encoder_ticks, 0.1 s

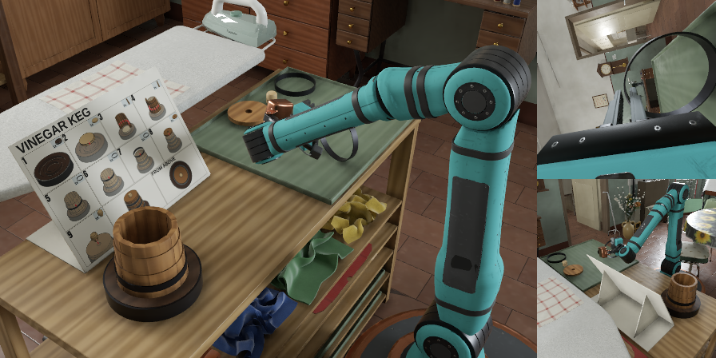R joints -3 0 126 -79 104 38, 522 -189 142, -26 -97 0, 0 0 -100, 13. Camera -172 965 938, 49 -63 -60, -79 -62 0
2015,2053,3484,1147,3235,2483,13

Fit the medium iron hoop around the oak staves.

2008,2053,3482,1154,3238,2482,13
